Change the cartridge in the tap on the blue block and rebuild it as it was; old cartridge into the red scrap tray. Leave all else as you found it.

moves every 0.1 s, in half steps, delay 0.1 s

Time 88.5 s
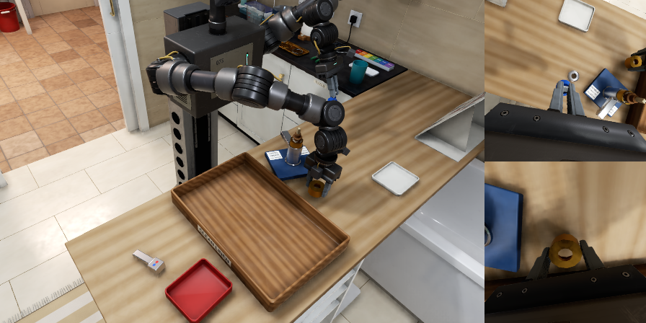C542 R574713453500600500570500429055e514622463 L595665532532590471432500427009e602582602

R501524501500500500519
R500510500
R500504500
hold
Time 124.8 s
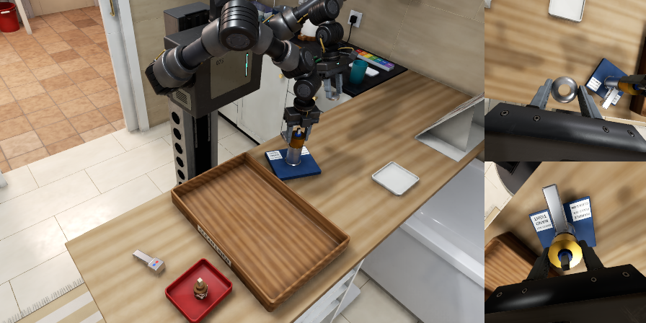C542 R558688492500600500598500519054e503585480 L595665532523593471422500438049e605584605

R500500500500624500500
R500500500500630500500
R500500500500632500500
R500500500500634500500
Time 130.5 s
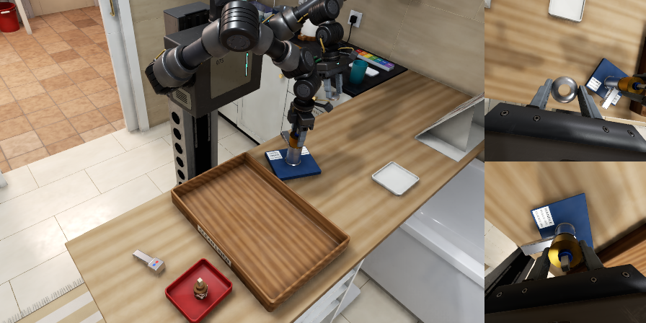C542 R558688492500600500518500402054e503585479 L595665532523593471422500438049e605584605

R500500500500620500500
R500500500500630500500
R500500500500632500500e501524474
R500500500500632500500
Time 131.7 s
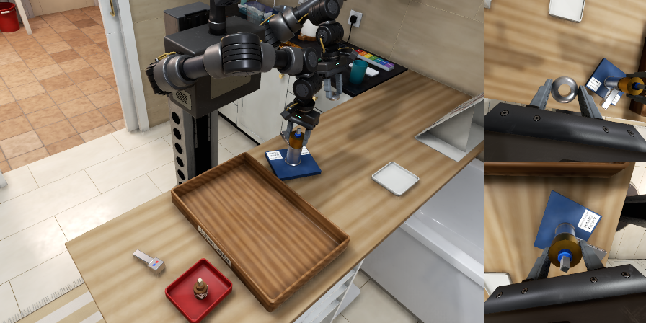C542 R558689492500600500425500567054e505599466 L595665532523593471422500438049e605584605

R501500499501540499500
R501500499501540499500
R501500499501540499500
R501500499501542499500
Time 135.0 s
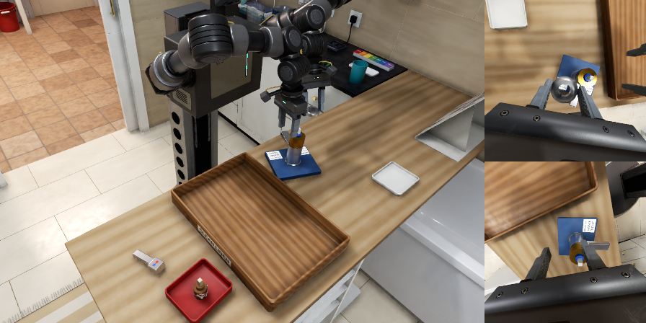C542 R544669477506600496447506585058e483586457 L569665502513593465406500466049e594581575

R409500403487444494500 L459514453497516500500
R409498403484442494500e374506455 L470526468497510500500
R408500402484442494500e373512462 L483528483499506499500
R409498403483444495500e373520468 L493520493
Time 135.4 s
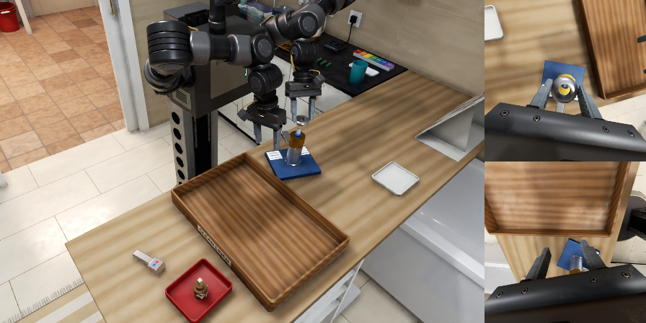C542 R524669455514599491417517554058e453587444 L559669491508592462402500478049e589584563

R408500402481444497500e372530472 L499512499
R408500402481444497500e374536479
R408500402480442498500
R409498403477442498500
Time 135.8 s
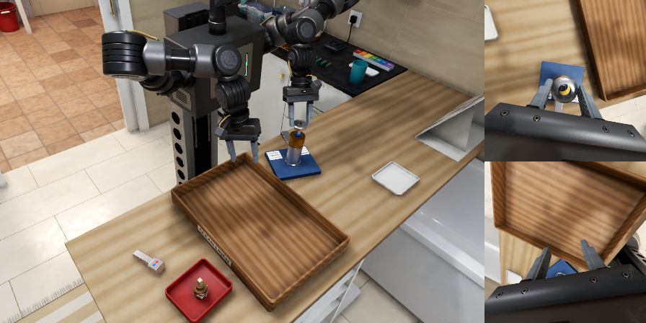C542 R507669436522597487404524517058e428594439 L559671491508592462402500479049e589585562

R408502402477444498500
R408508402476446500500
R409522400476446500500
R408538402475446501500
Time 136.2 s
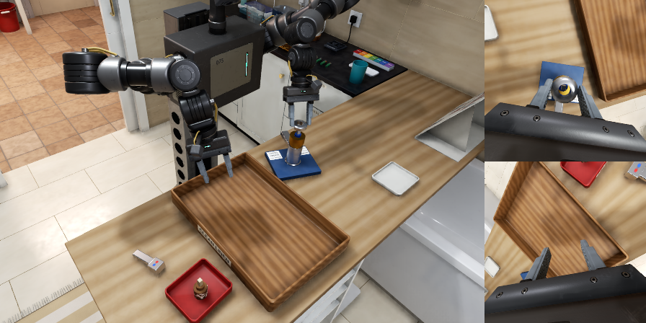C542 R491669419528594483405525482058e411604438 L558671491508592462402500479049e589585562

R411556402473446503500
R411572402472448502500
R412588403470448503500
R415594409472452502500e446604513
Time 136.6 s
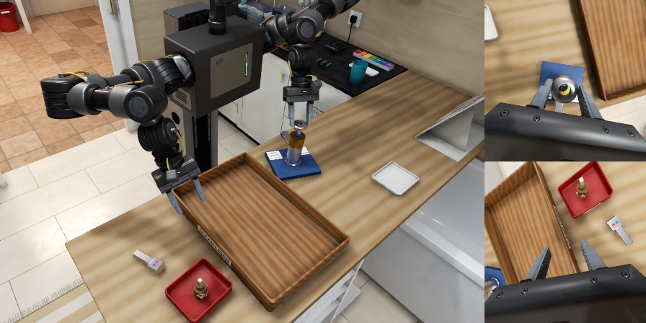C542 R471681398536591478421517441058e391627440 L559671491508592462402500479049e589585562

R424594419475458504500e460588512
R435590432478466504500
R453576447482474502500
R465560461486480501500
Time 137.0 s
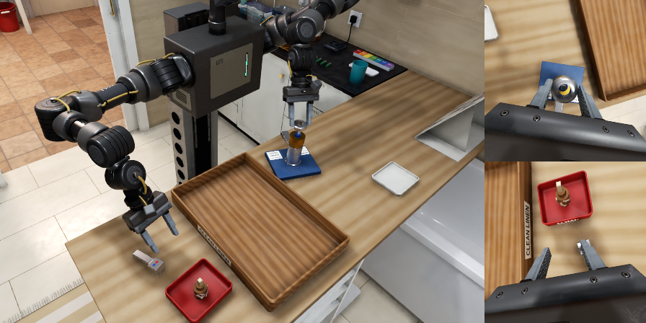C542 R457700383541588475439505421058e384640442 L558671491509592462402500479049e589585562

R479540476492488500500
R489524488494494500500
R498510496
R501504499
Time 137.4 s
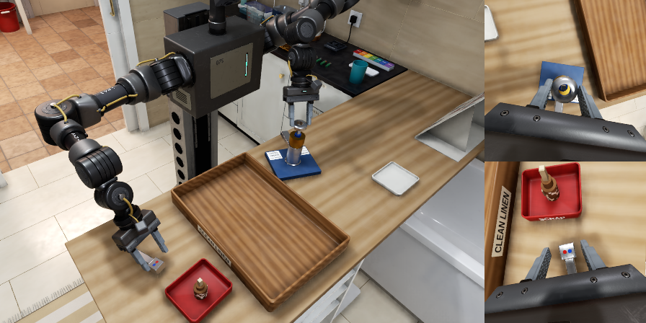C542 R453707378542587473446501416058e383642443 L558671491509592462402500479049e589585562

hold
hold
hold
R499506501 L500506500
R500514503500500500490 L500512500
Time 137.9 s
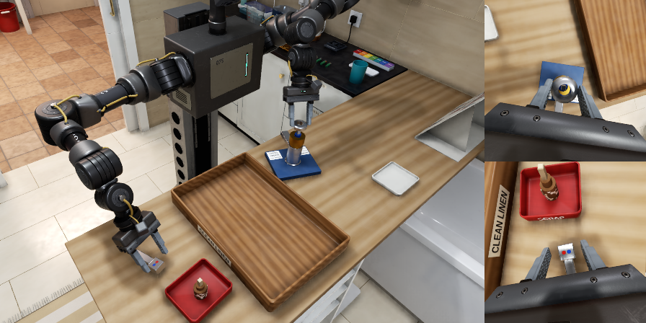C542 R454708378542586473446500416058e383642443 L558671491509592462402500479049e589585562

R499528504 L500524500499500501500
R500534503 L500530500
R499532501 L500528500
R500522500500500500460 L500520500
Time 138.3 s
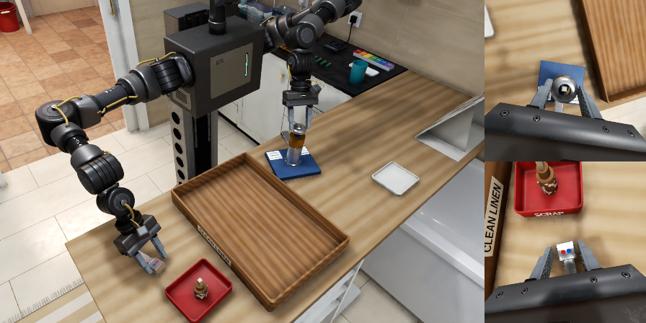C542 R453713379542586473446500416048e383644443 L559676491508592462402500479049e590588560

R499512501500500500460 L500516500
R500504500500500500466 L500516500
L500516500
L499516499
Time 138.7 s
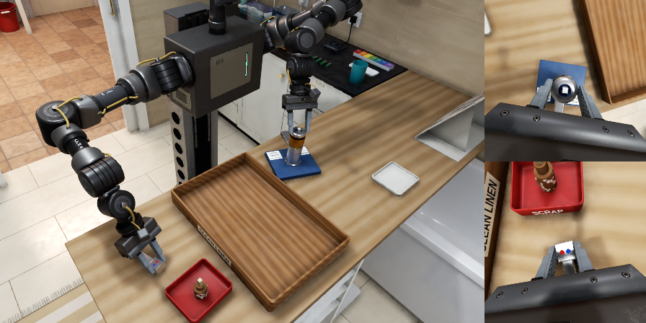C542 R453714379542586473446500416034e383644443 L559679491508592462402500479049e591590559

L499516499
L500516500
L500522500
L500528500
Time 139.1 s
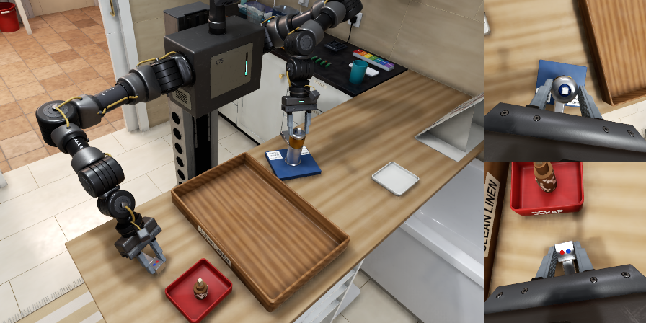C542 R453714379543586473446500416034e383644443 L558680491508591460402500479049e591591558

L500534500504502501500
L500538500
L500538500
hold
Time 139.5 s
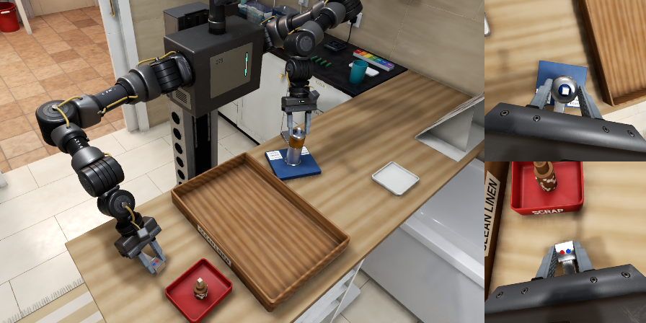C542 R453714379543586473446500416034e383644443 L559681491509591460402500479049e592592558

hold
L499526501
L499516501
L499508501
L499498501e496492502
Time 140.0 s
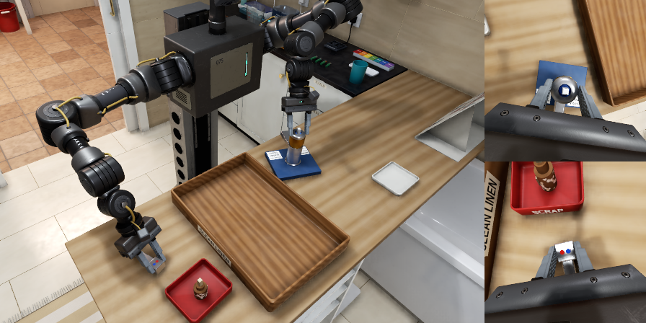C542 R453714379542587473446500416034e383644443 L559681491508591460402500479049e591592558

L499496501
L499494501
hold
hold
hold
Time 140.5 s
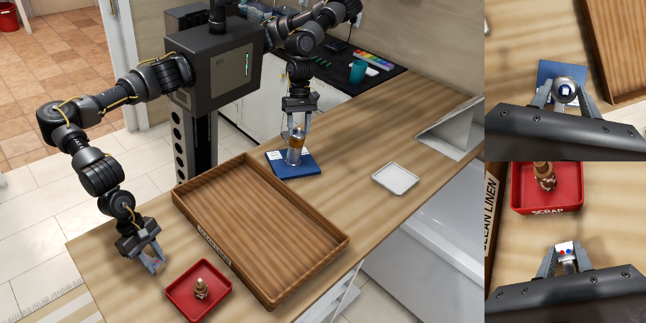C542 R453714379542587473446500416034e383644443 L559681491508592462402500479049e591591558

L500496500
L500498500500500500519
hold
hold
L500502500
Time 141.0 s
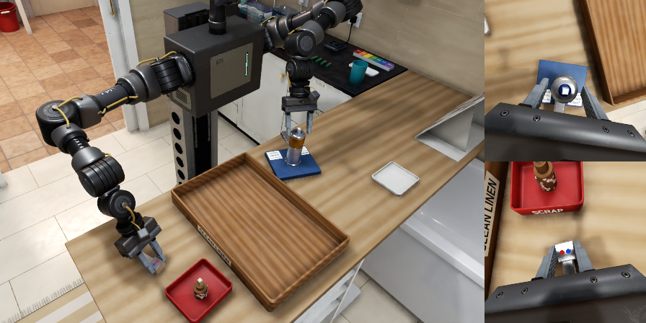C542 R453714379542587473446500416034e383643443 L559680491508592462402500479068e591591558

hold
hold
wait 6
R501496499 L500492497
R501486499 L503482500
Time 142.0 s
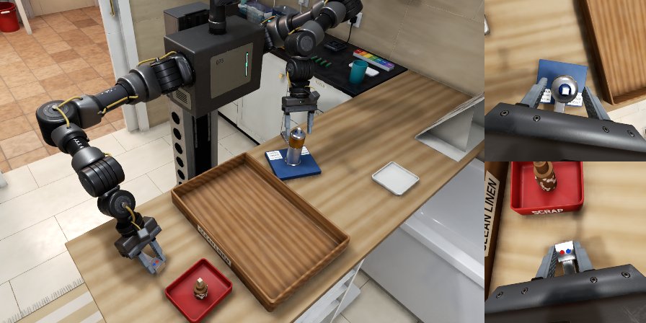C542 R453714379542587473446500416034e383643443 L559680491508592462402500479068e591591558

R506464502500502500500 L509462508501496501500
R511442512 L518444522501492501540
R523420526500504500500 L532436539501488501540
R535408539501506501500 L546442554500484500540
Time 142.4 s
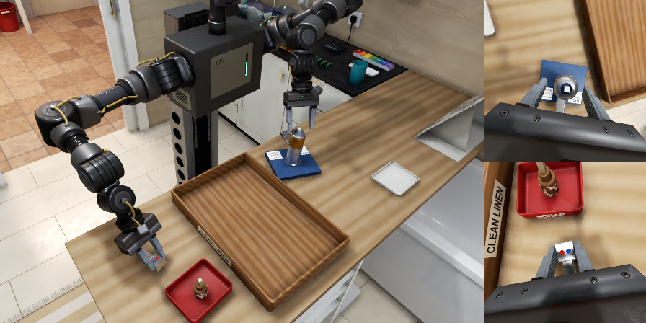C542 R454709380542587473445501416034e383643443 L560674492508592463403499477069e591587562

R550402552503508503500 L561460570501478501526e525472581
R563402564504510504500 L573476584501474501500e530482586
R578400578504514504500 L585490597503470500500e537492594
R587402588506516502500 L588498603503468500500e540502597
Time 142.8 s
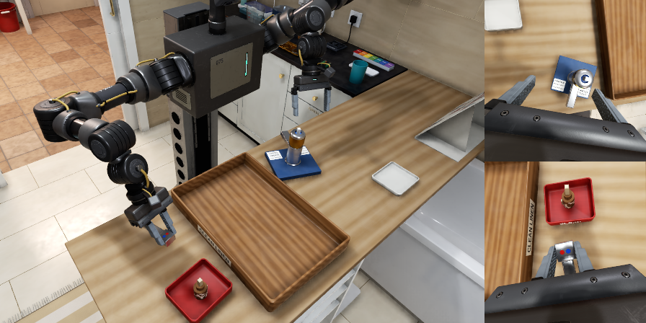C542 R464689391539588472440501420034e387635440 L573665507514593465408499462110e598582582

R593408597506516502500e568406478 L585502597503468500500e535506593
R594418599506516502500e576382487 L576500586501472501500e529508585
R592434598504518504500e585376495 L561500570501478499500
R591454597506518502500e594378506 L547500555501482499500
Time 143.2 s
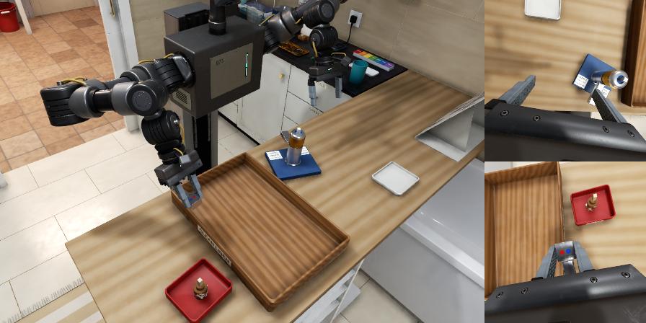C542 R482671409534589470431502428034e401615437 L588665525520593469417499444110e604583600

R592476598506516502500e605392508 L532500536501488499500
R591492597506516502500e615408509 L520500523500492500500
R591500597506516502500e628422512
R593502597506518502500e637428520
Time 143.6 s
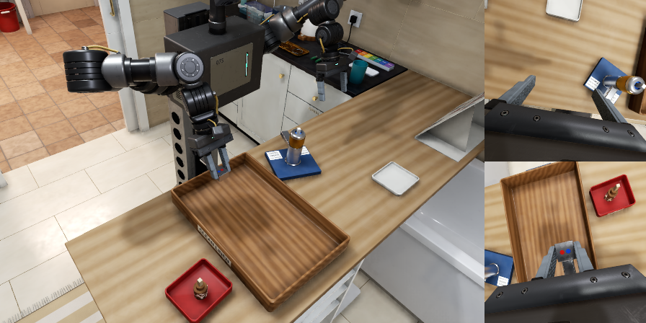C542 R499667428528591469423502436034e423595439 L594665532522593471422499438110e605584605

R592502598504518504500e642436527
R591500597503516503500e642444538
R591500597503516503500e639452549
R589500595504518501500e636462557
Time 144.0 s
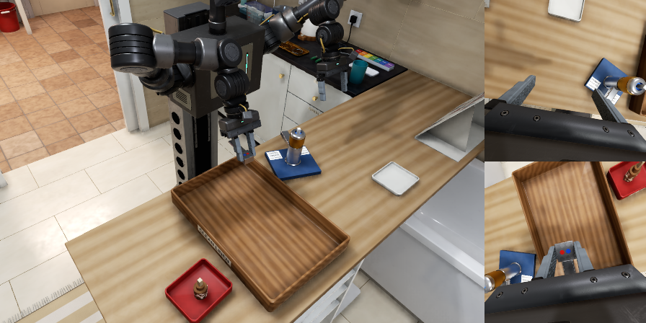C542 R517667447523592468416502446034e452584447 L594665532523593471422500438110e605584605

R589500595504518501500e633470565 L500500500
R591500597503518503500e630478573
R592500595501516501500e622486582
R589500595501516501500e609480600
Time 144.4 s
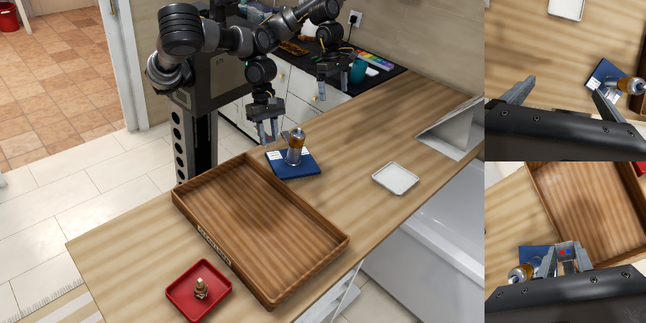C542 R534667465517593467410501457034e477579461 L594665532523593471422500438110e605584605

R585500591501516501500e597482602
R577500582501516501500e586494593
R568500571501514501500e571506574
R556502558501510501500e556512560
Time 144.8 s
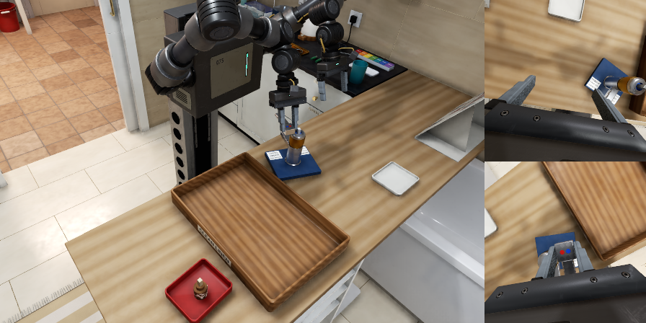C542 R551667483512593466406500467034e495578480 L594665532523593471422500438110e605584605

R541506542500508500500e542512543
R527512530e531514528
R515516516501502499500e521512513
R506518508
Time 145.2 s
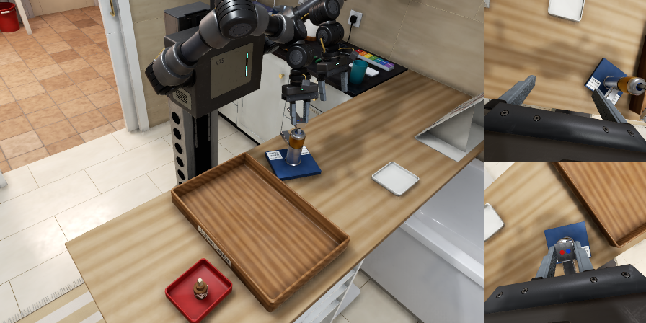C542 R558669491510593466404500471034e502580486 L594665532523593471422500438110e605584605

hold
hold
R500500500
hold
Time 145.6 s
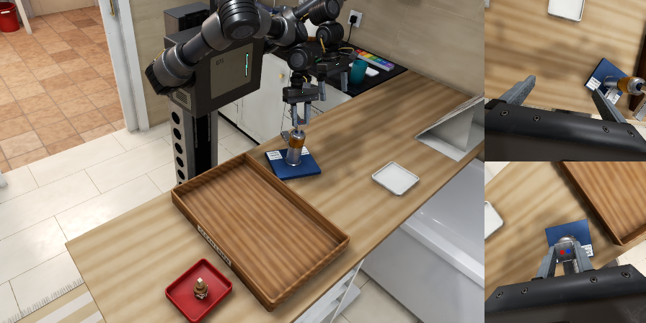C542 R559671491510594467404501472034e502581486 L594665532523593471422500438110e605584605

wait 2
R499500499
R496502499
R496506499499502501500
R499512499
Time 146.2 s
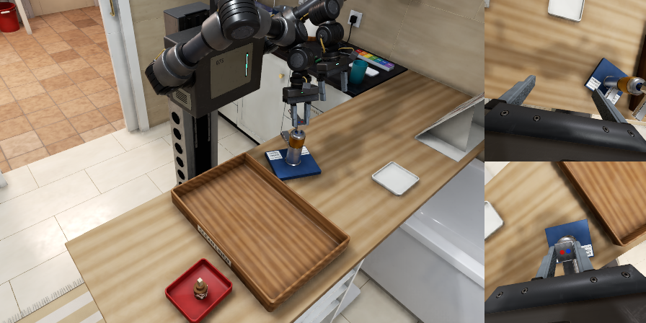C542 R558671491510594466404500472034e502581486 L594665532523593471422500438110e605584605

R500516500
R500518500
R499520499501500501500 L500500500
R499516499
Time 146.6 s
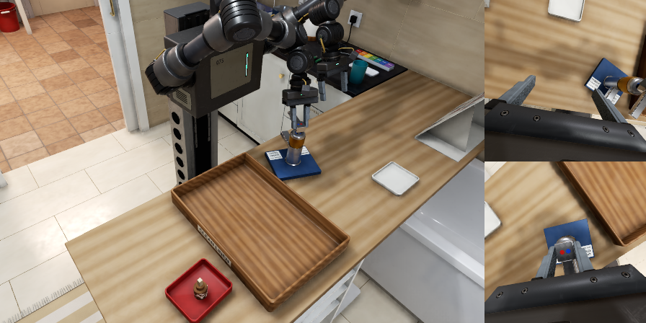C542 R559674491510593466404500472034e504583485 L594665532523593471422500438110e605584605

R497516500
R499522499
R499530499
R499534499
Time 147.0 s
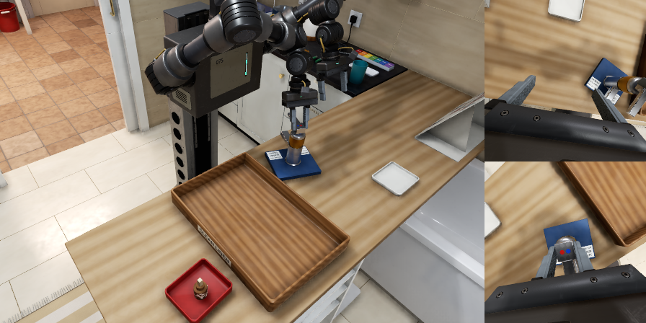C542 R559675491511593465404501472034e504583485 L594665533523593471422500438110e605584605

R499536499
R499534499
hold
hold
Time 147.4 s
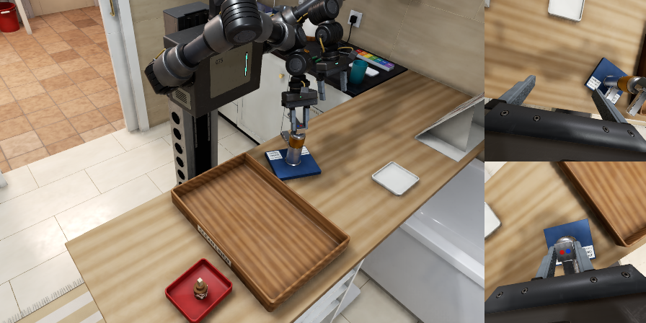C542 R559676491511593465404501472034e505584486 L594665533523593471422500438110e605584605

hold
R499522499
R499514499
R499506499
R499498499
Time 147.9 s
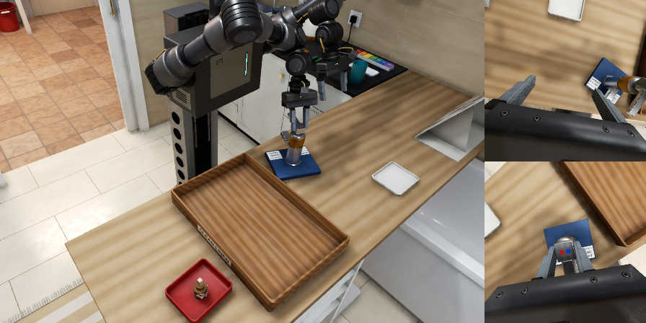C542 R559676491511593465404501472034e504584485 L594665532523593471422500438110e605584605

R499496499
R499494499
hold
hold
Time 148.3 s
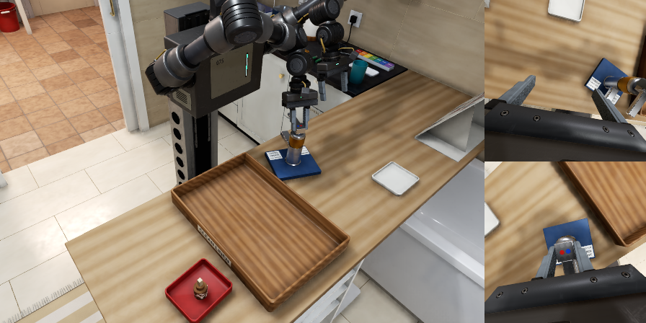C542 R559676491510594466404500472034e504584485 L594665532523593471422500438110e605584605

hold
R499496499
R499498499501500501517
R499500499
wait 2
R500500500500500500500
